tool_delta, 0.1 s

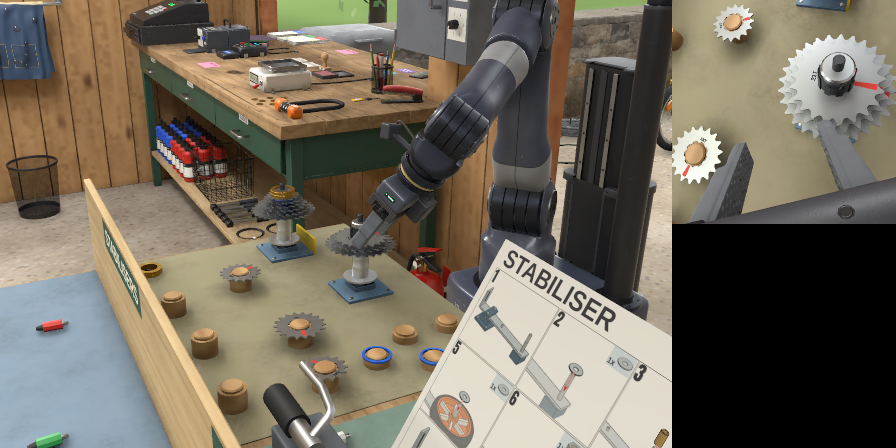R 53 439 1056, -49 81 33, 56 0 83, 55. Base. Camera 1457, 0 37 93, 100 1 0

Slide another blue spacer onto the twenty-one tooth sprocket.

R485485498511499484500 B500500500
